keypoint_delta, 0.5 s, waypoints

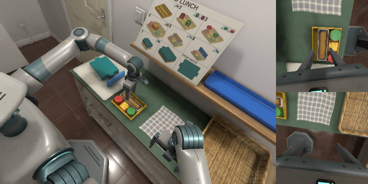R 186 636 128, 0 100 0, 72 0 -69, 128. L 36 730 519, -1 100 0, -53 0 -85, 65. Base. Camera 825, 9 80 60, 99 -11 0

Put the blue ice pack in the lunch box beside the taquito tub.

R500500500500500501500500501 L452480578552501487448501513 B500500500
